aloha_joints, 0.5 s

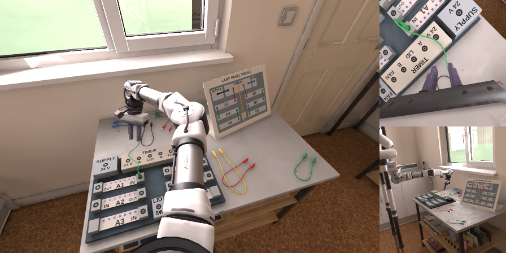R joints 25 92 -104 56 -61 91 60, 832 70 94, -33 21 -92, 52 85 0, 26. Torso joints 607. Base. Camera 249 -23 673, 70 -20 -69, -28 -96 0
[0.440, 1.601, -1.813, 0.979, -1.056, 1.585, 1.039, 0.24, 0.607, 0.000, 0.000, 0.000]

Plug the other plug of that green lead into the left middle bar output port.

[0.469, 1.596, -1.796, 0.949, -1.059, 1.407, 1.529, 0.24, 0.606, 0.000, 0.000, 0.000]
